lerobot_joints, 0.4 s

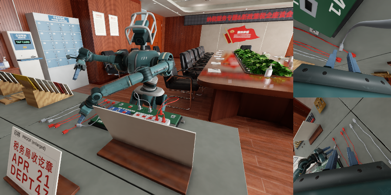R joints 115 79 -98 125 -100 69 76, 468 -306 265, 63 11 -77, -33 -86 -39, 30. L joints 88 -4 -114 45 -57 40 150, 617 -117 57, 23 -52 -82, 92 40 1, 33. Torso joints 355. Base. Camera 1093 584 512, -82 -43 -38, -46 89 -1
{"right_j1.pos": 115.3, "right_j2.pos": 78.9, "right_j3.pos": -97.7, "right_j4.pos": 124.6, "right_j5.pos": -100.2, "right_j6.pos": 69.5, "right_j7.pos": 76.5, "right_grip.pos": 27, "left_j1.pos": 88.3, "left_j2.pos": -4.3, "left_j3.pos": -113.8, "left_j4.pos": 44.7, "left_j5.pos": -57.2, "left_j6.pos": 40.3, "left_j7.pos": 150.2, "left_grip.pos": 30, "t1.pos": 355.3, "forward.pos": 0.0, "left.pos": 0.0, "turn_left.pos": 0.0}

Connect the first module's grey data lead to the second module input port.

{"right_j1.pos": 115.3, "right_j2.pos": 78.9, "right_j3.pos": -97.7, "right_j4.pos": 124.6, "right_j5.pos": -100.2, "right_j6.pos": 69.5, "right_j7.pos": 76.5, "right_grip.pos": 27, "left_j1.pos": 87.9, "left_j2.pos": -4.7, "left_j3.pos": -113.9, "left_j4.pos": 44.1, "left_j5.pos": -57.0, "left_j6.pos": 40.2, "left_j7.pos": 150.9, "left_grip.pos": 30, "t1.pos": 355.3, "forward.pos": -0.1, "left.pos": 0.0, "turn_left.pos": 0.0}
